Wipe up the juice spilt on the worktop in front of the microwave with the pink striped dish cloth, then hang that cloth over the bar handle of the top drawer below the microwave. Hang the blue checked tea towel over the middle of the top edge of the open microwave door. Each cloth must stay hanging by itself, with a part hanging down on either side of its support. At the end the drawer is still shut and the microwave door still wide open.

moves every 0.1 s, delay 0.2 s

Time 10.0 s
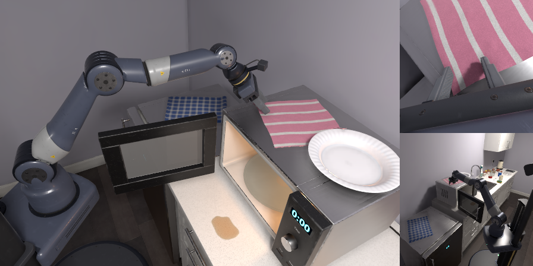C541 R552639447567574496494500400050e433596423

hold
hold
hold
hold
hold
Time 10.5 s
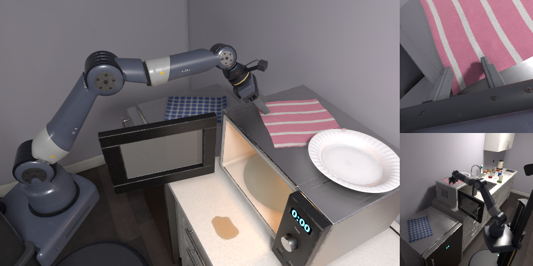C541 R552639447567575496494500400050e433596423

R499501499
R499503499500500500490
R499503499500500500490
R499503499500500500490
R499503499500500500490
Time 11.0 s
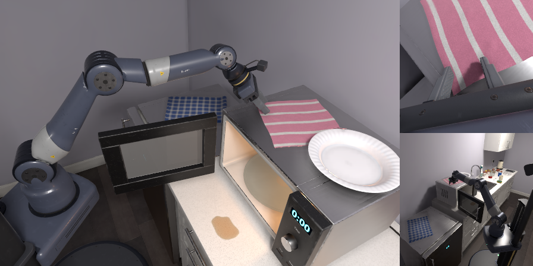C541 R552639447567574496494500400039e433596423

R499503500500500501490
R499503500500500501490
R499503500500500501490
R499503499500500501490
R500503500500500501491
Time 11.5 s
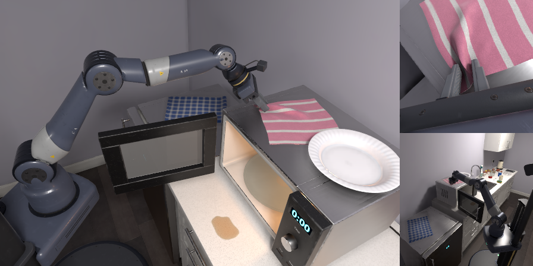C541 R552639447567574497495500400019e433595423

R500503500500500501495
R499503500500500500495
hold
hold
hold
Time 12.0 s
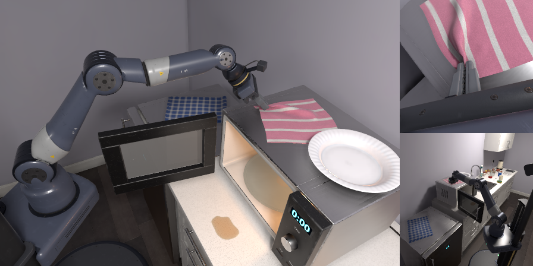C541 R552639447567574497495501400002e432595423

hold
hold
hold
hold
hold
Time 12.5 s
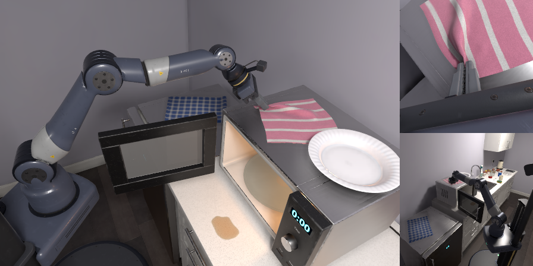C541 R552639447568574497495500400002e432595423

hold
hold
hold
hold
hold
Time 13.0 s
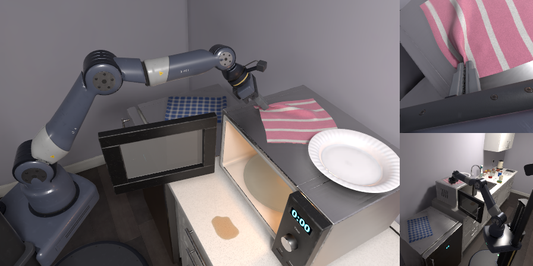C541 R552639447568574497495500400002e432595423

hold
hold
hold
hold
hold
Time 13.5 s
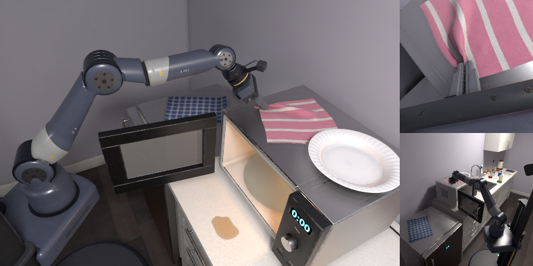C541 R552639447568574497495500400002e432595423

hold
hold
hold
hold
hold
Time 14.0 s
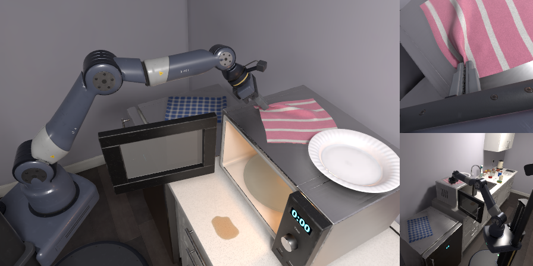C541 R552639447568574497495500400002e432595423

hold
hold
hold
hold
hold
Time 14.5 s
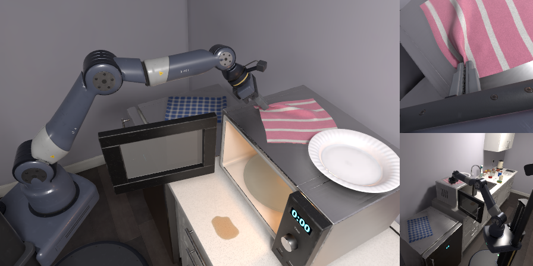C541 R552639447568574497495500400002e432595423

hold
hold
hold
hold
hold
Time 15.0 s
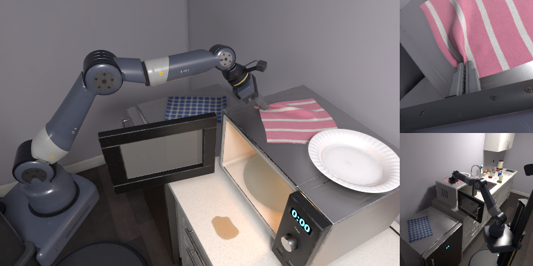C541 R552639447568574497495500400002e432595423

hold
hold
hold
hold
hold
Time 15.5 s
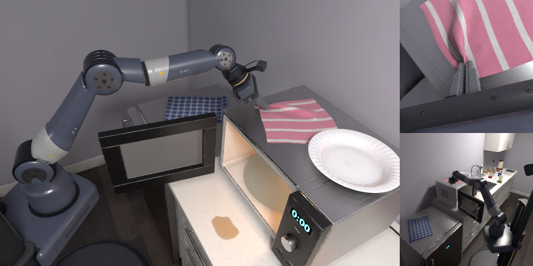C541 R552639447568574497495500400002e432595423

hold
hold
hold
R496493498
R492480497
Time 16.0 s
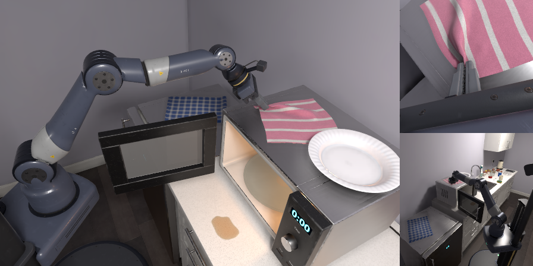C541 R552639447568574497495500400002e432595423

R488463496
R484454494
R480452489
R478455482500501501500
R475461474500505504500
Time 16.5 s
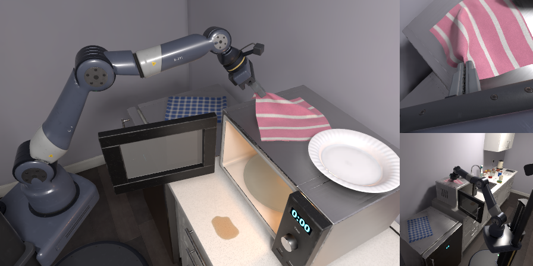C541 R544618442567574497494500400002e427590420

R472469467501508507500
R471475461502509508500
R470480459502510508500
R469483457501510509500
R469484456501510509500
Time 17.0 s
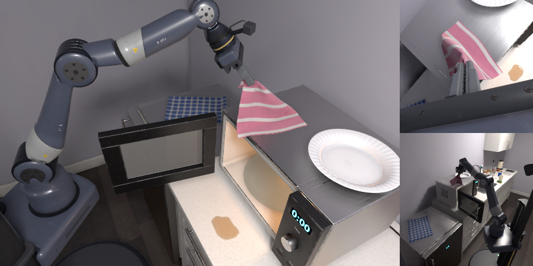C541 R529604423556582489479501402002e419584414

R471485455502510508500
R473487455502510508500
R477489452501510508500
R483493449501510507500
R491498447500510504500
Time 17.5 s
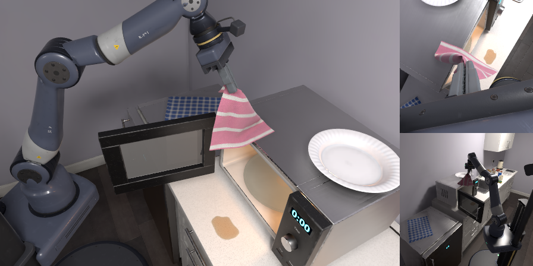C541 R516597401542589484464500407002e415581406

R498502446499510500500
R504505447499509499500
R508507449499508499500
R511510450498508499500
R512512449498509498500
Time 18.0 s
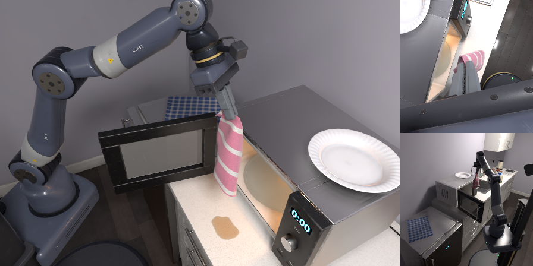C541 R516598372537590477449499414002e420584396

R513517451498509498500
R513522455498510498500
R513527457498511498500
R513531460497512498500
R513536464497513497500
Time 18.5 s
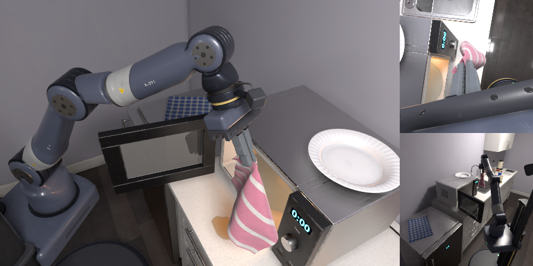C541 R524609346535588468434499425002e429592387

R513539469497513497500
R513540470497512498500
R514539472497512498500
R511531478497510498500
R507522484498507498500
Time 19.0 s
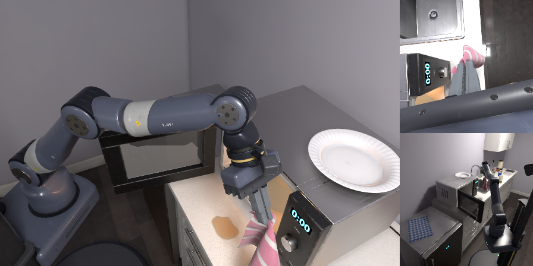C541 R531630328529585456418498442002e437601381

R502510492
hold
hold
hold
hold
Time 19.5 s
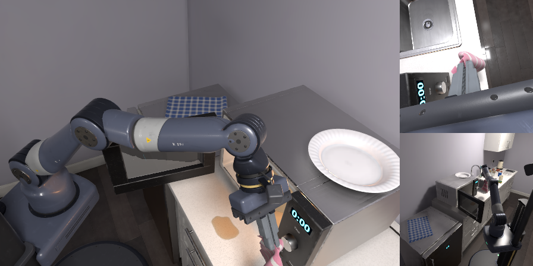C541 R534636324528584453415499448002e439604379

hold
hold
R498498502
hold
hold
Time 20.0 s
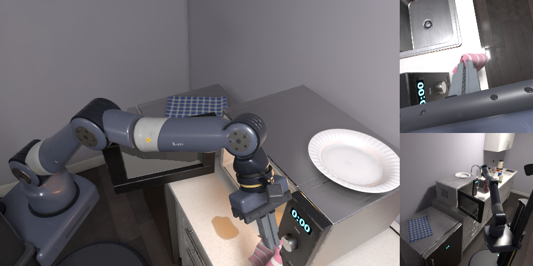C541 R533636324528584453415499448002e439604379

hold
hold
hold
hold
hold
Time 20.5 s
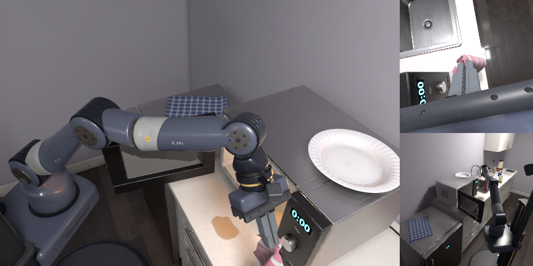C541 R533636324528584453415499448002e439604379

hold
hold
hold
R498508506500501500500
R497519511501501500500
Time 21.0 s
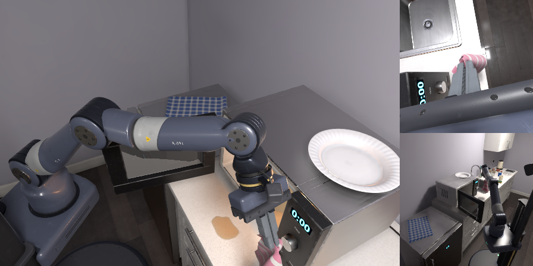C541 R533636324528584453415499448002e439604379

R496530517502501501500
R494538521502502501500
R494543523503502501500
R494544523503502501500
R495542523503502501500
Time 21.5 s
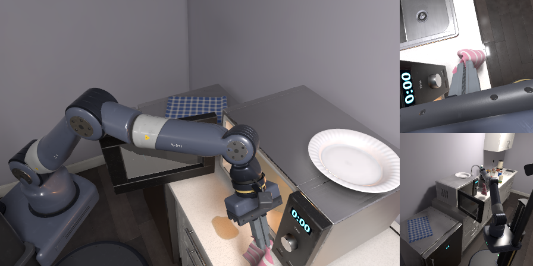C541 R532654333525586455413499450002e436599384

R494543524503502501500
R494544523503502501500
R494543522503502501500
R494542522503502501500
R494542523503501502500
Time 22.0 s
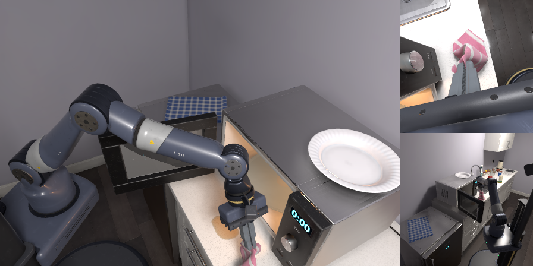C541 R529680346521589460411500454002e438600387

R494541524503501502500
R494537523503502501500
R494530522504501502500
R494524521505500502500
R494520521506500502500
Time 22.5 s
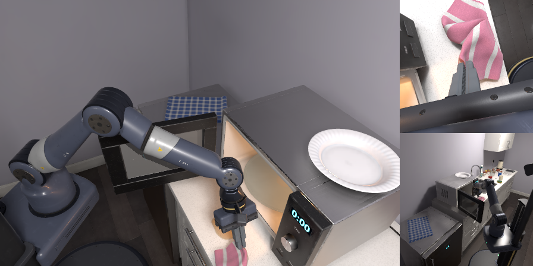C541 R526699357517592464410500456002e443605391

R493519522506500503500
R492515522506500503500
R492510523506500503500
R493505523506500503500
R492503524506500503500
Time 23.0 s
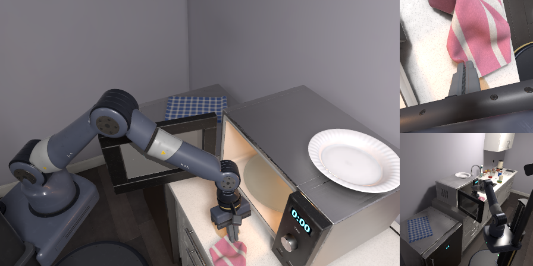C541 R523708370512596475410500456002e445607393

R492501523506500503500
R492500523506500503500
R491499523506500503500
R489499522506500503500
R488500520506500502500
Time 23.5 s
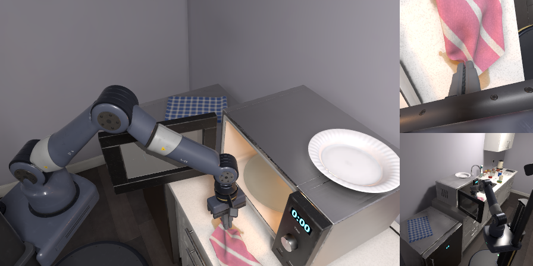C541 R519709382507599486410500455002e444605397

R487501520505500502500
R486500519505500502500
R485500519505500502500
R484500519505500503500
R485499518504500503500
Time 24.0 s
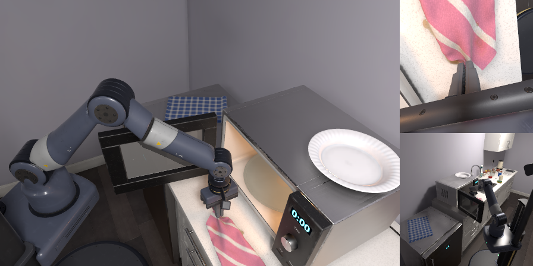C541 R512710392503600494411500455002e442602399

R488499514503500502500
R491500510503501501500
R495500506
hold
hold
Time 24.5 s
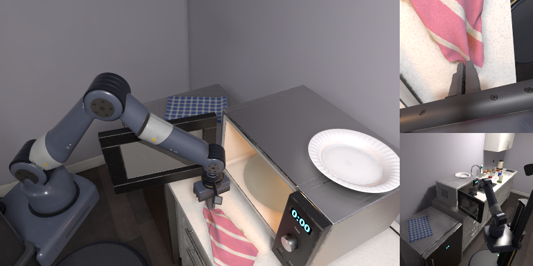C541 R507710399500600500410500456002e440600401

hold
hold
hold
R499500499
hold
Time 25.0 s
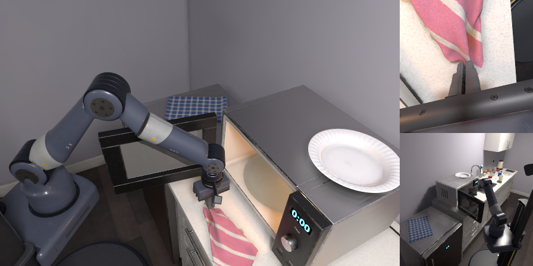C541 R507710399500600500410500456002e440600401

hold
hold
R499499500500500500538
hold
hold
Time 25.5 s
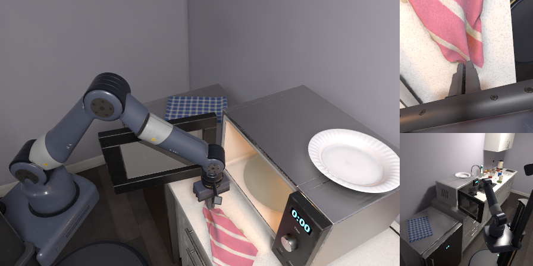C541 R507710398500600500410500456009e440600401

hold
hold
hold
hold
hold
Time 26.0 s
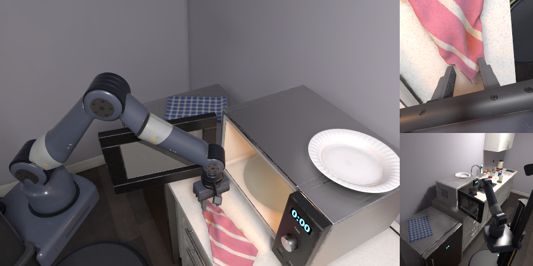C541 R507710398500600500410500456040e440600401

R500495500499499499514
R501486498497499498500
R502478493494499497535
R504475487491499496500
R506479483488499494524
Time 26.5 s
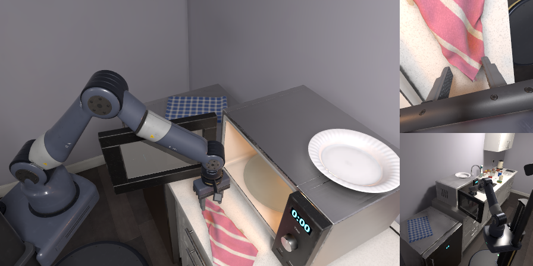C541 R508705397502600496411500455061e437597401

R506487483486499492500
R506493483484498491514
R506496483484498492500
R506497482484498492507
R506497481484498491500
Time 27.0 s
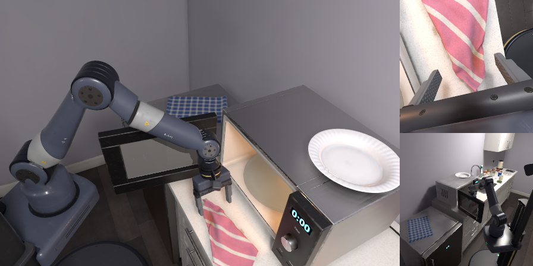C541 R511698388516594470412500452093e433593404

R506497481484498491508
R506499482484498491500
R506505485486498492500
R505513488491499495500
R503518491495499498500
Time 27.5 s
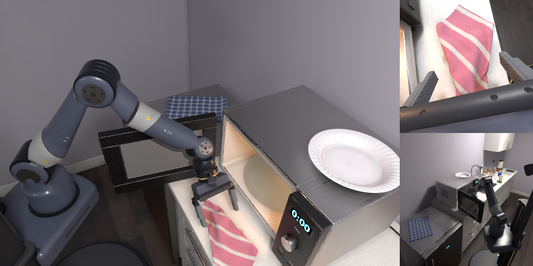C541 R515699377533577445414500449108e435595406

R501518494
R500512497
R499505499
hold
hold
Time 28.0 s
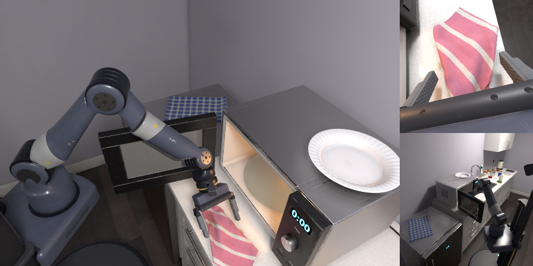C541 R516706375534575443414499448108e440599406

R499500500
R499503500
R499505500
R500505500
R500505500
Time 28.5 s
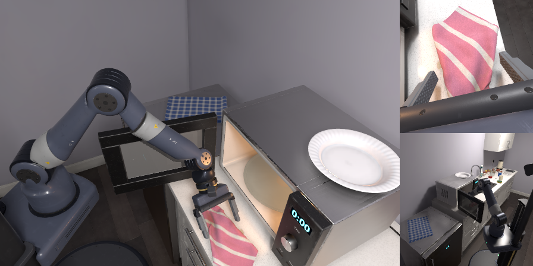C541 R516707375534575443414500448108e440600406

R499505500
R499505500
R499505500
R499505500
R499505500
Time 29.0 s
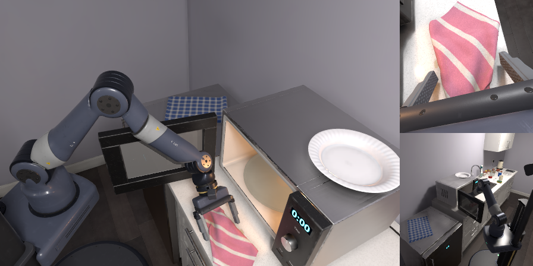C541 R516710375534575443414500448108e442602406

R499505501
R499505501
R499505500
R499499500
hold
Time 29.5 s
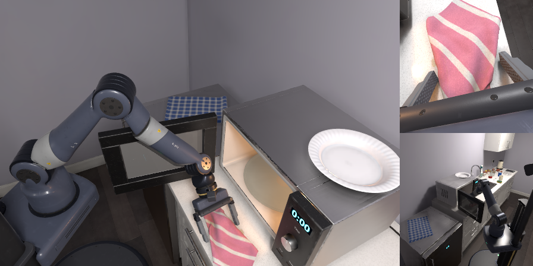C541 R516712375534575443414500448108e443603406

hold
hold
hold
hold
R500500500
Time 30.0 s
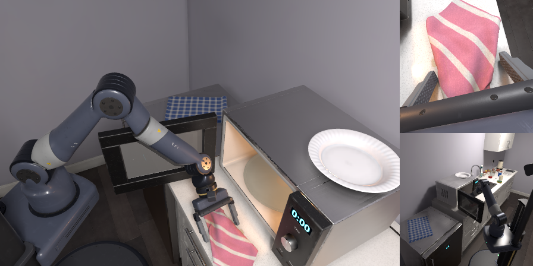C541 R516712375534575443414500448108e443603406

R500501500500500500460
R499501500500500500460
R499501500500500500460
hold
hold
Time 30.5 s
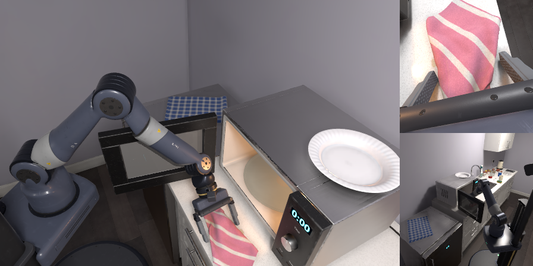C541 R516712375534575444414500448108e443603406

hold
R499501500500500500460
R498501499500500500490
R498501499500500501490
R498501499500500501490
